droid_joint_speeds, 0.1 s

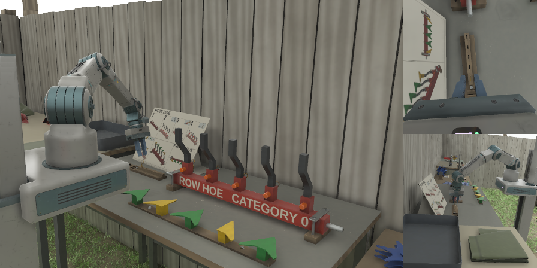R joints -48 71 -25 63 10 61 121, 590 314 95, -1 -32 -95, -100 1 1, 20. Torso joints 610. Base. Camera -464 -930 552, 75 63 -22, 65 -76 2

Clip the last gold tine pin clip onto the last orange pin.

[0.00, 0.12, 0.02, -0.03, 0.02, -0.10, 0.03, 0.82, 0.000, 0.000, 0.000, 0.00]
